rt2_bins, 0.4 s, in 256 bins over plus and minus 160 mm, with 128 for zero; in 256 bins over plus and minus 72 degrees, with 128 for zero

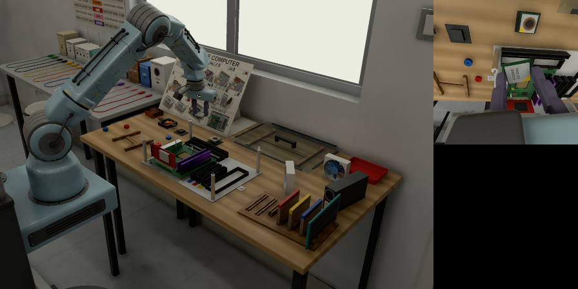R 623 4 132, -1 -3 -100, 28 -96 2, 36. Base. Camera -375 -1029 742, 65 60 -46, 68 -73 0

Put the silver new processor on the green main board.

0 107 115 123 126 129 77 255 128 128 128
